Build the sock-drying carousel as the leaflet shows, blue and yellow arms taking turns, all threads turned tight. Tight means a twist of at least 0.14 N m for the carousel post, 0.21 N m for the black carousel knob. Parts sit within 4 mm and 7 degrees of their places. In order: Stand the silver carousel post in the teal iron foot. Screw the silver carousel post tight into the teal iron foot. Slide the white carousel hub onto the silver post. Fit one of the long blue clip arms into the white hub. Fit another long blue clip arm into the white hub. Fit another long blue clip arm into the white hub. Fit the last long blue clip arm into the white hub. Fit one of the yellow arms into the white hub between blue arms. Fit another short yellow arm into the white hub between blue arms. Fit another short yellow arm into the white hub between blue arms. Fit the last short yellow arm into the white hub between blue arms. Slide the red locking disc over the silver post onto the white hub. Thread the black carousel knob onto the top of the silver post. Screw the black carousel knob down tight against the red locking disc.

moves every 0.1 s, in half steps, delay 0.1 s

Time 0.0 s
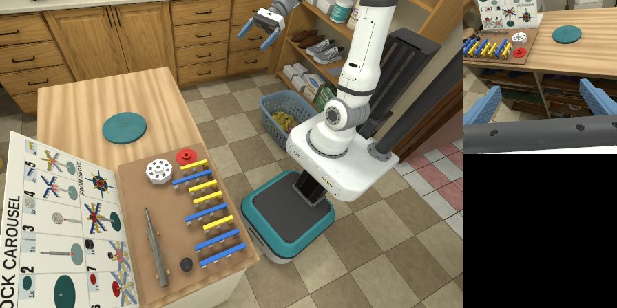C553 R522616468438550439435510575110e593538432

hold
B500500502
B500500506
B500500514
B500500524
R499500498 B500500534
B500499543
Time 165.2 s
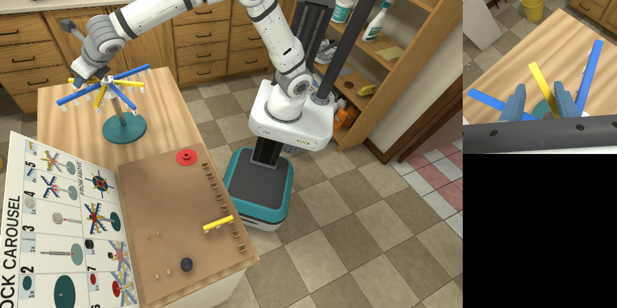C553 R391627407439577517527500596039e511553427

R520500469500468500500
R520500473500468500500
R521500478500468500500
R519500482499470498500
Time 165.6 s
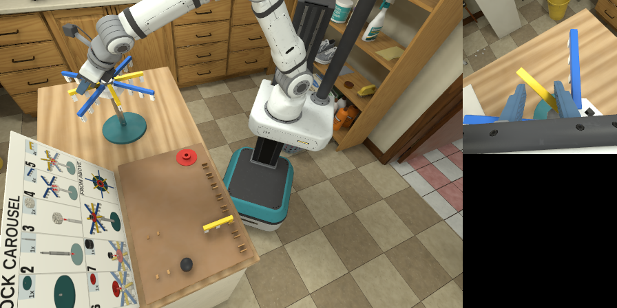C553 R395626401436577504505499600039e515550429

R512500489497480500500
hold
R500500500500500500500
R500500500
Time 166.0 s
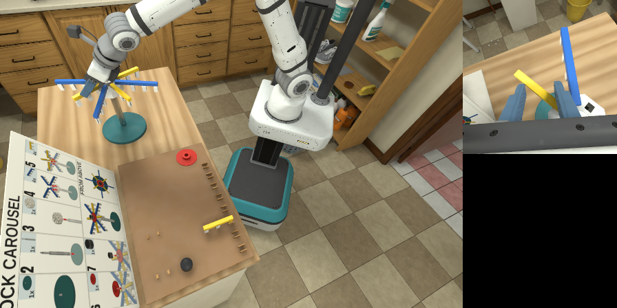C553 R397626398436577494490500600039e517549431

hold
hold
hold
R500476500
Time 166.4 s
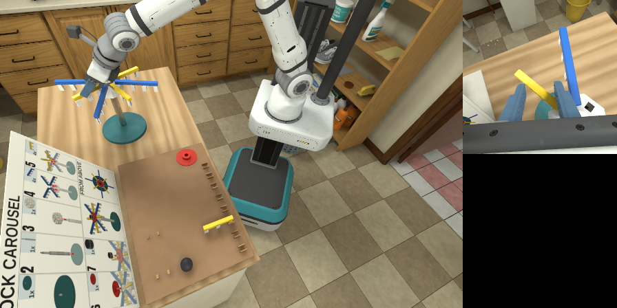C553 R397626398436577494491500600039e517549430

R505450497500498500491
R525436483500496500500
R549444466500494500500
R573466447500492500500
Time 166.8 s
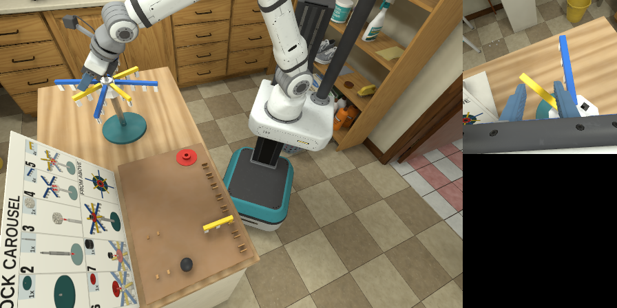C553 R399619397436577493490500599034e520547431

R586486438500492500500
R592498433500492500500
R594500432500492500500
R594504432500492500500
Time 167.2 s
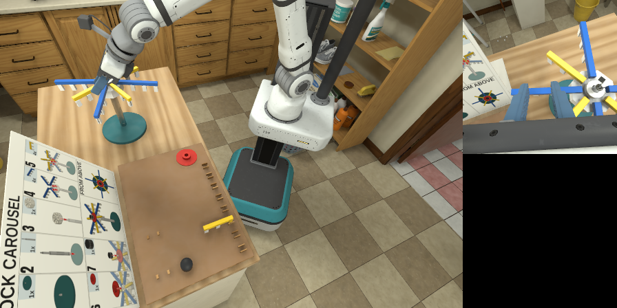C553 R415615386437577490485500599030e532542431

R592508433499492498500
R591518434499492498500
R589526435500492497500
R587536436502492499500
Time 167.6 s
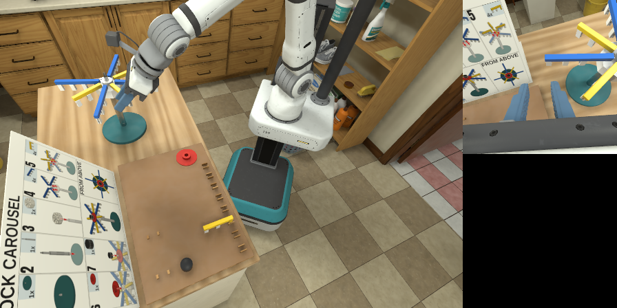C553 R433616372437577487479500598030e542539430

R586544438500492500500
R584550439500492500500
R582552440499492498500
R582554440499492498500
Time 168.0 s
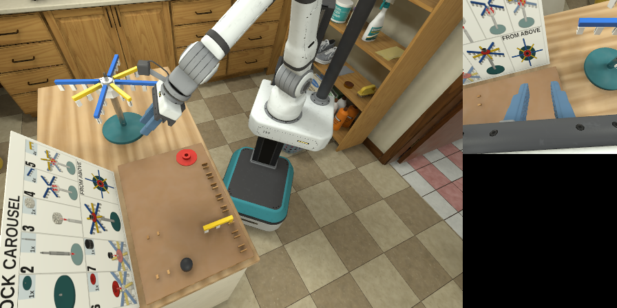C553 R451624360438577484474500597030e546538428

R582554440499492498500
R582554440500492500500
R582554440500492500500
R582554440500492500500
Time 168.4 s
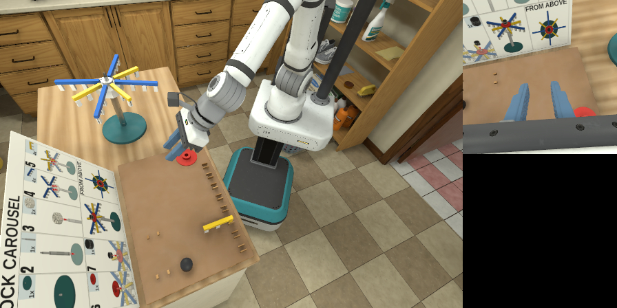C553 R467635348439577480469500595030e548539423

R582552440499492498500
R582552440499492498500
R582552440499492498500
R582552440500492500500
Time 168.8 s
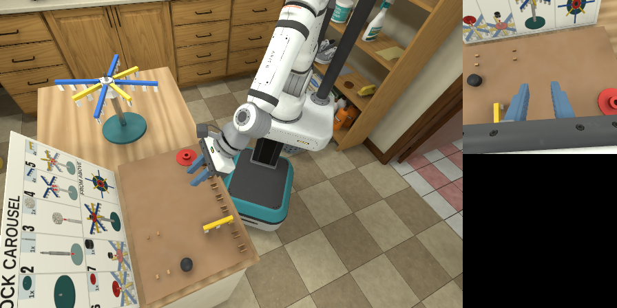C553 R483645336440577477464500593030e550541414

R579552442500492500500
R569550449500492500500
R559546456499494498500
R544538469499496498500
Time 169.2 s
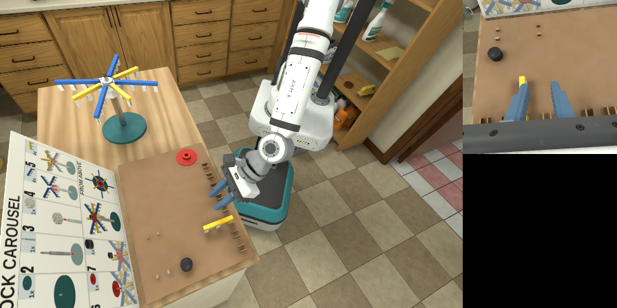C553 R499656325441577474459500591030e553546404

R531532478
R516520489500498500500
R507508495
hold
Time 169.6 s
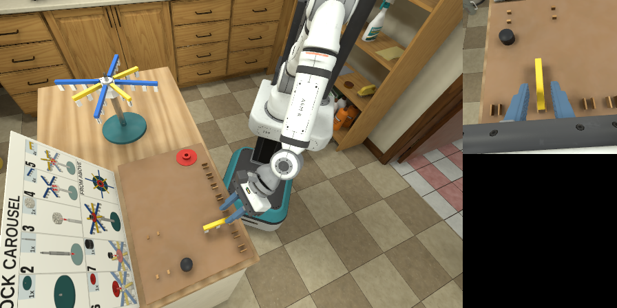C553 R506663320442577473458500591030e554549397

hold
R500500500
R500504500
R496522498
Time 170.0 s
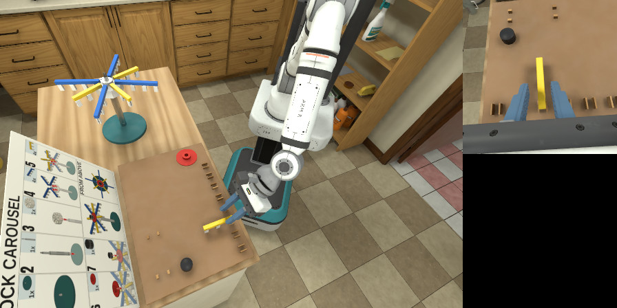C553 R506663320442577473457500591030e554549397

R493542497
R493548497
R497538500500502500500
R498520501
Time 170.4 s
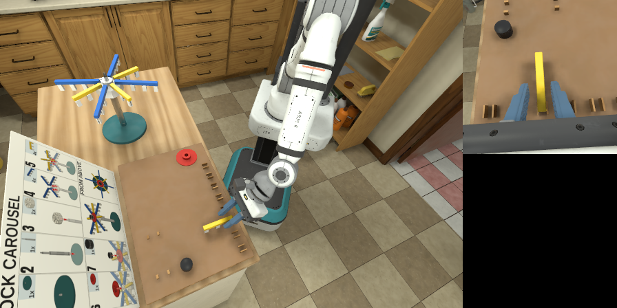C553 R505670319442577473458500591030e553552393

hold
hold
R500498500500500500470
hold
R500500500
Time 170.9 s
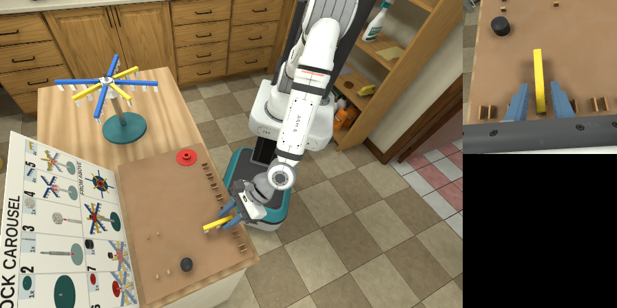C553 R505672319442577474458500591030e553553391

hold
hold
hold
hold
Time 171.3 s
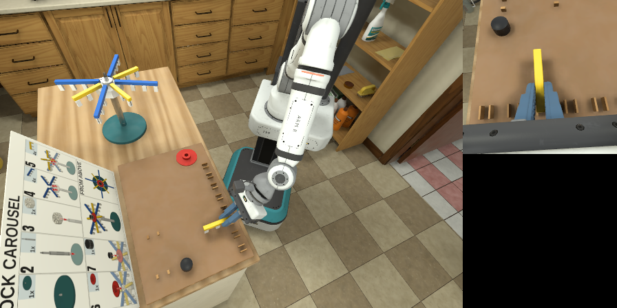C553 R505672319442577474458500591011e553553391

hold
R500476500
R501448502
R499416506499508498500
R492402513500514500500
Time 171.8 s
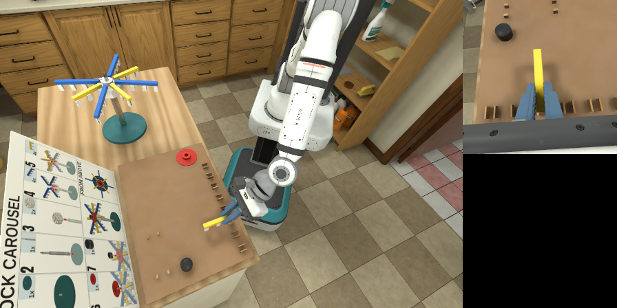C553 R505666319442577474459500591011e553551393

R475400527500522500500
R459408546500526500500
R443420565500528500500
R434432573501526502500
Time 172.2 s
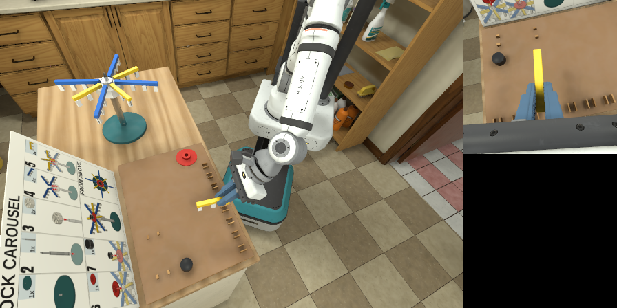C553 R499646326439577482473501596011e555544405

R430440578501526502500
R430442578501528502500
R431440580500528500500
R431440580500528500500
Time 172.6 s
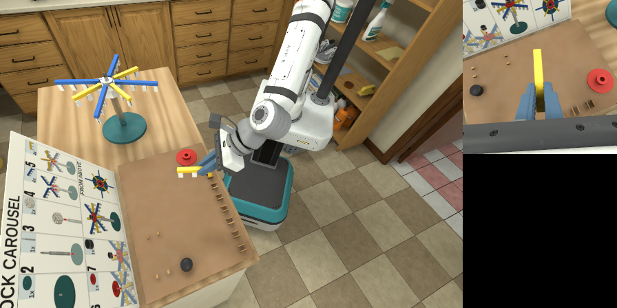C553 R486634341436577494491500600011e554540416

R431440580501528502500
R432442577501528502500
R432442577501526502500
R431442580501526502500
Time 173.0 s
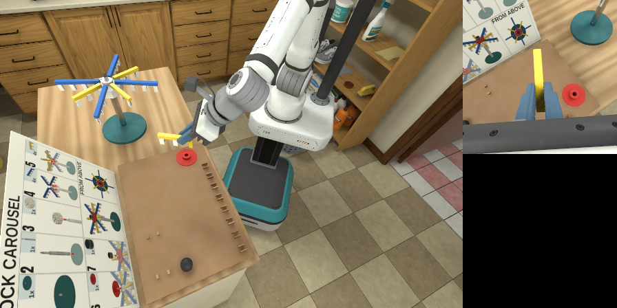C553 R472623357436577506510500600011e553538425

R430446581501526502500
R428452582501528502500
R425462584501528502500
R424468587501528502500
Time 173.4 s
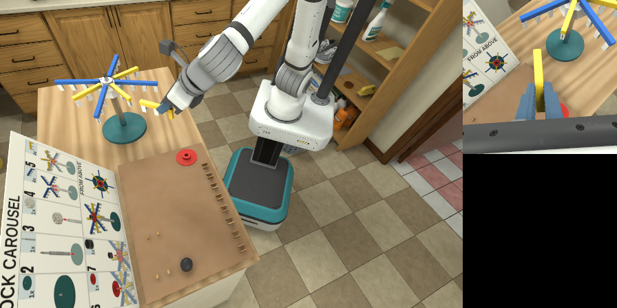C553 R458612373438577518528500596011e551537429

R424480587501526502500
R424488587501526502500
R423494588501526502500
R424496587501526502500
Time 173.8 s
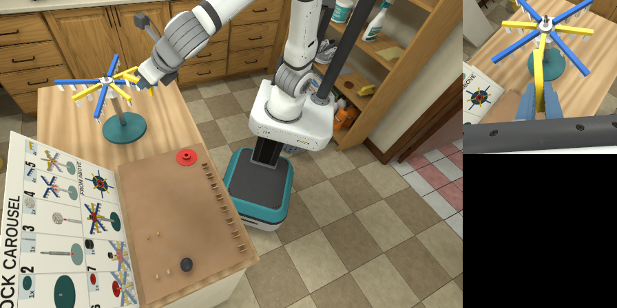C553 R443609390442576529545500589011e546538430

R431500580500524500500
R441500568500520500500
R455500551501514502500
R468498537501508502500
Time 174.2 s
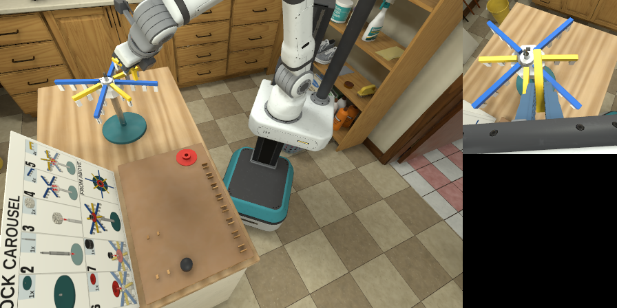C553 R429609406448577538558500581011e538540430

R483498521501504502500
R491498511
hold
hold
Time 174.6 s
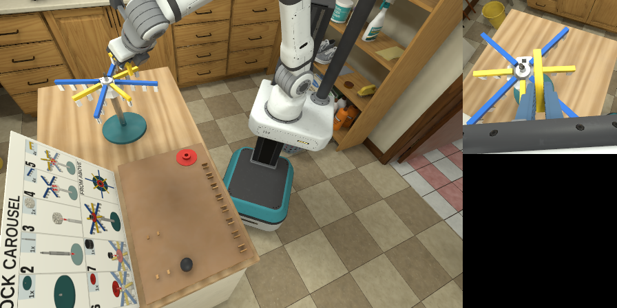C553 R426608410448576539560500580011e535541430

hold
R478502510
R456506524
R430508537500502500500
R422508542
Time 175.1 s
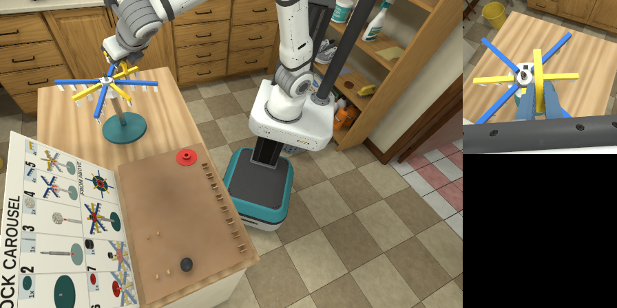C553 R420609413448576539560500580011e532542430

R417512541500502500500
R416522537500502500500
R426536520
R445546505
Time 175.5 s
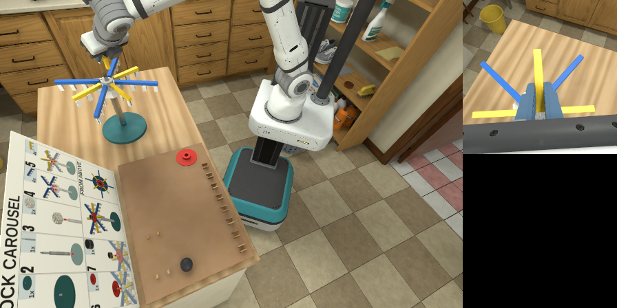C553 R404613420449576540562500579011e520547429

R471546496
R486540498
R497532500
R500524500
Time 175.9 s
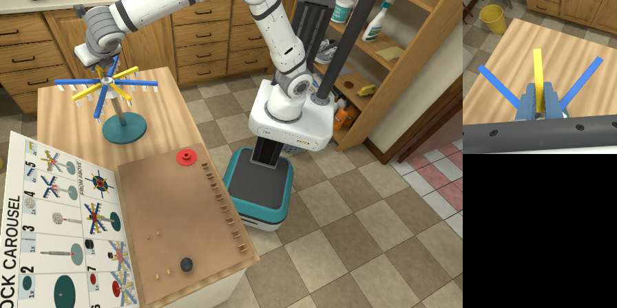C553 R398621420449576540562500579011e512552428

R502514499500502500500
hold
hold
hold
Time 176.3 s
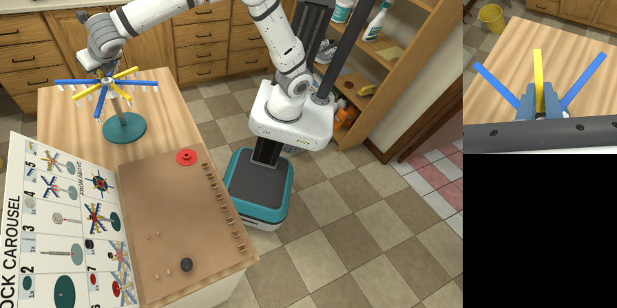C553 R398624420449576541563500578011e511553427

R500508500
R500518500
R500524500
R500522500500500500515
R500514500
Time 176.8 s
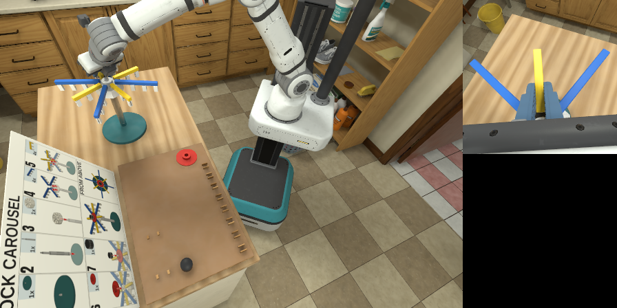C553 R398627420449576541563500578011e511554427

hold
hold
hold
hold
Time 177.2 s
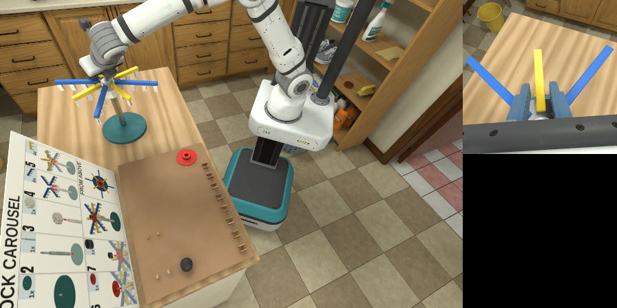C553 R398629420449576541562500578026e510554427

R500474500
R502448499500498500532
R509420496498492501500
R522416490500488500500
R551438472499486498500
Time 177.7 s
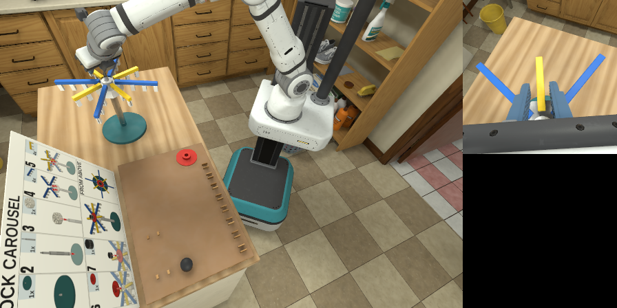C553 R398620419449576540561500579029e513552428

R578472455499484498500
R597494447499484498500
R600498447500484500500
R598500448499484498500
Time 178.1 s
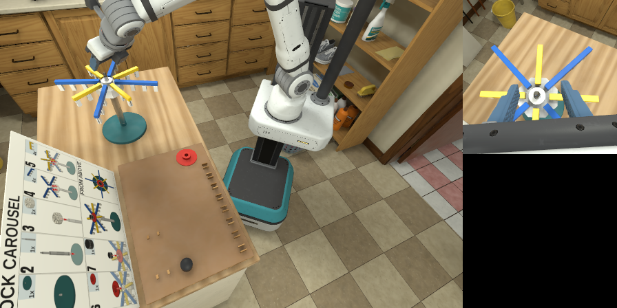C553 R412612412445576534552500585058e526544430

R597502447499484498500
R600502447499484498500
R598504448499484498500
R595516448499484498500
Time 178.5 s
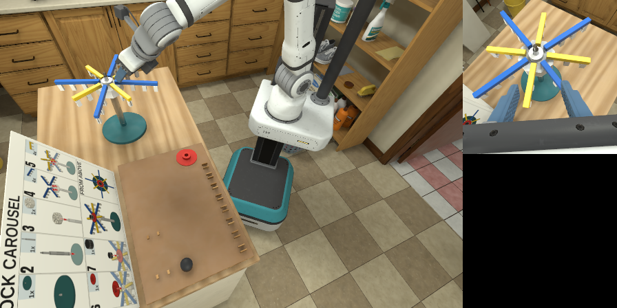C553 R432612402442577527542500591058e541539432

R589534450500486497500
R577560456499486496500
R562580464499484496500
R549594473499484498500
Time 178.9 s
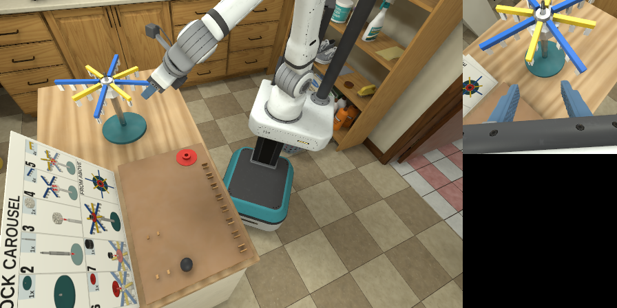C553 R450618392440577521533500594058e550536435

R542600476499484498500
R537604476499484498500
R536604478499484498500
R537604479499484498500
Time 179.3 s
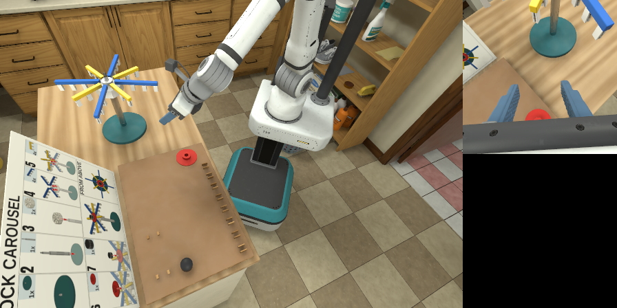C553 R459638387439578514522500598058e549537431

R537598479499484498500
R537588479499486498500
R537572479499488498500
R532552483499492498500
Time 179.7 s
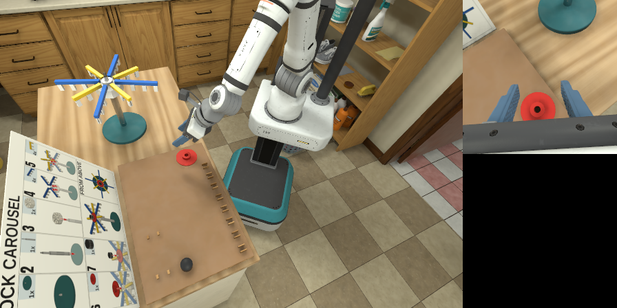C553 R466657383438579507512500599058e543540423

R527536486500494500500
R515520490
R508510494
hold
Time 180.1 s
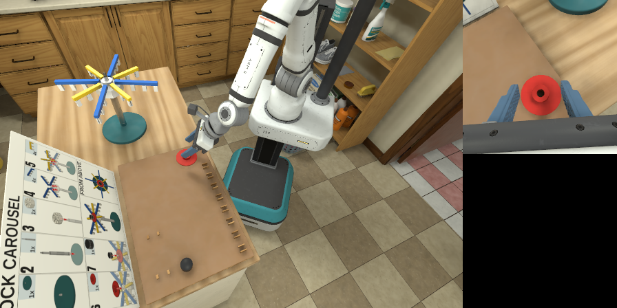C553 R472666380438579504507500600058e541542417

hold
hold
R494514502
R488530501500500500494
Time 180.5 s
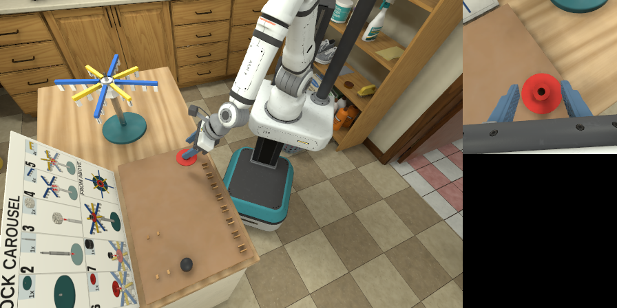C553 R472666379438579504507500600058e541542417

R487542502
R491540501
R497534502
R500524500
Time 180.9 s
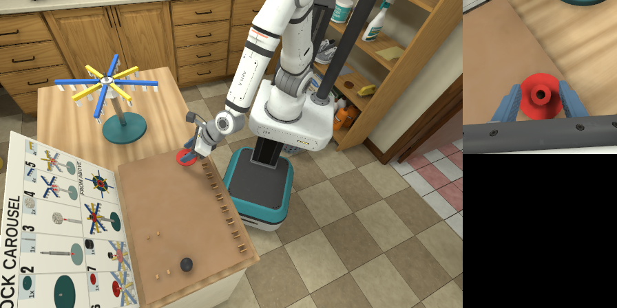C553 R470674380438579504507500600052e536546412

R500514500
hold
hold
R500502500500500497460
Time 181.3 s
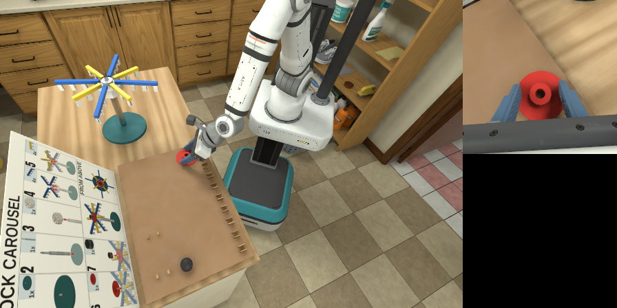C553 R470676380438578504507500600052e534547410

R500502500500500497460
R500502500499500498460
R500502500500500500460
R499504498500500500465
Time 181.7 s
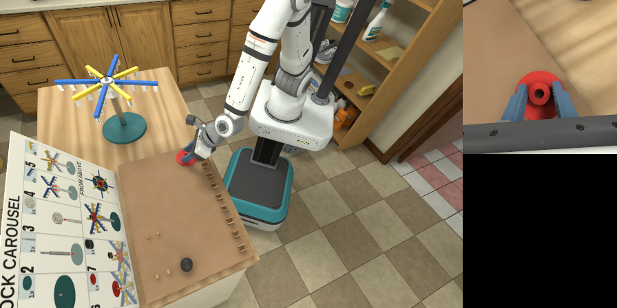C553 R470676380439579504507500600030e534547410

hold
hold
hold
R500480500
R500454500500502500500
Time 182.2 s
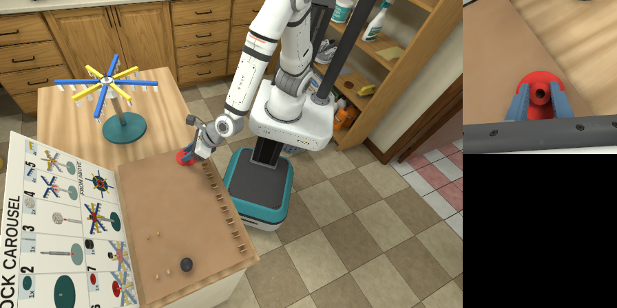C553 R470676380439579504507500600029e534547410

R498420501500508500500
R498400504500514500500
R490386507500518500500
R485384513500520500500
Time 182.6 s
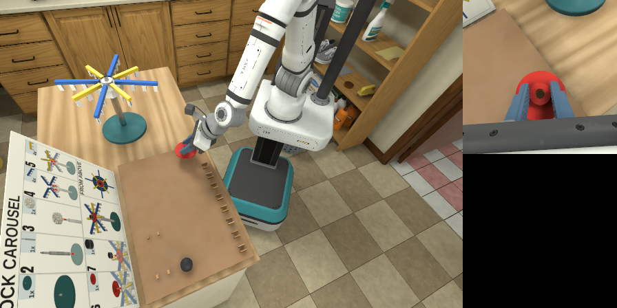C553 R469663380439579507512500599029e541542418

R475384517500522500500
R467386519500522500500
R462388519500522500500
R457392523500522500500
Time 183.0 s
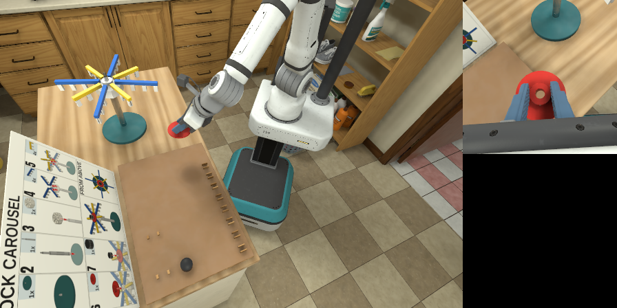C553 R465640383441579516526500597029e549537429

R448400527500522500500
R434410531500522500500
R417432539501520502500
R403454543501520502500
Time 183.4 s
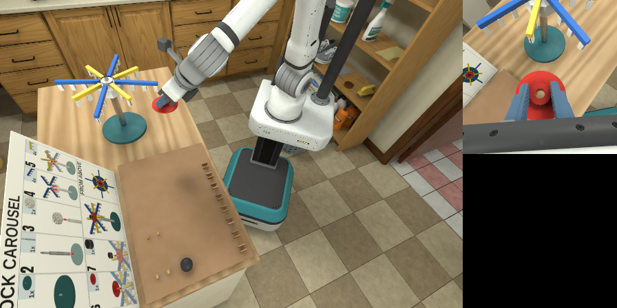C553 R455619388444579524540501592029e550537432

R396478546501522502500
R394490547501522502500
R404498545501520502500
R417500539500516500500
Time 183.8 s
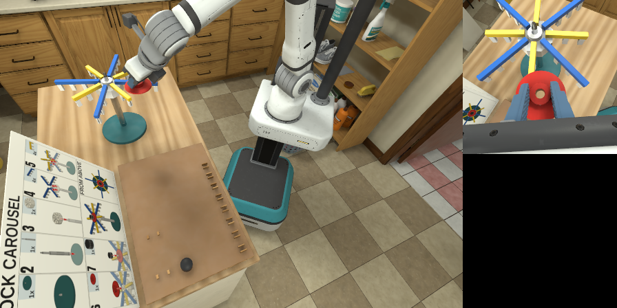C553 R435613396448579532553500585029e538540428

R436500530500510500500
R453500520501506502500
R474500511
R488498504
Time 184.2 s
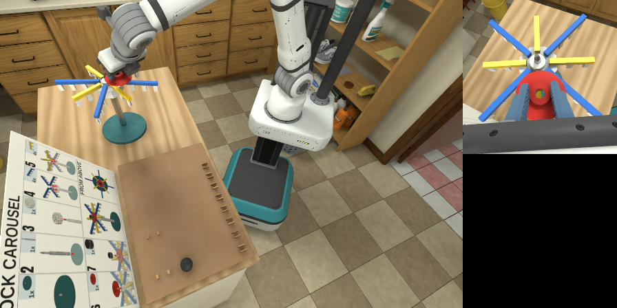C553 R421613403451579537560500580029e528544426

hold
hold
hold
R481500515
R462500529
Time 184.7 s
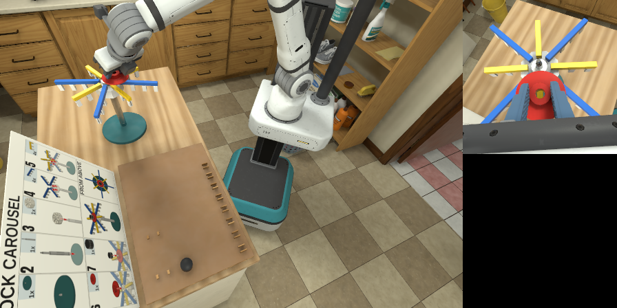C553 R419613403451579537560500580029e527545426

R447502542
R447504542501500502500
R459512531
R474522518
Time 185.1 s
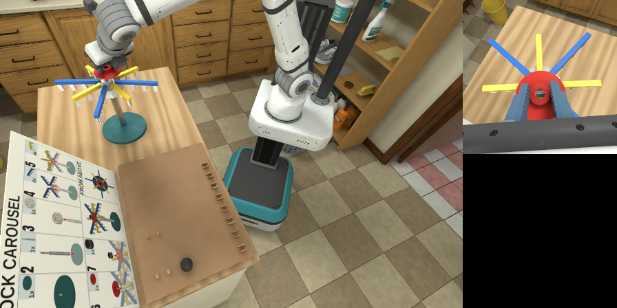C553 R410614410451579537560500580029e522547427

R489524508
R498518504
R501510502
R502508499
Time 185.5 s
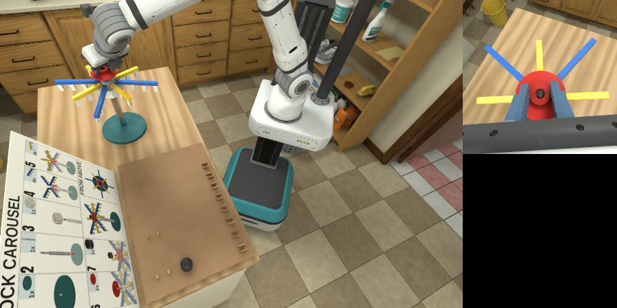C553 R407618413451578537560500580029e519549427

hold
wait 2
R500500500
R500502500
R500508500
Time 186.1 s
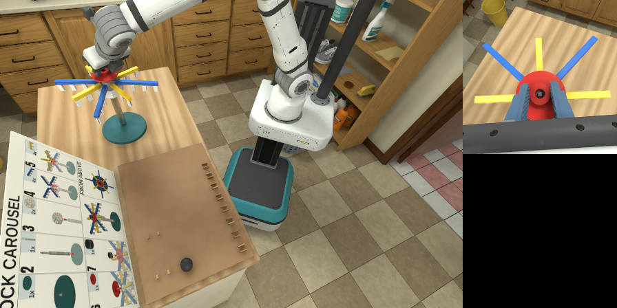C553 R407619413450578537560500580029e519549427

R500512500
hold
hold
hold
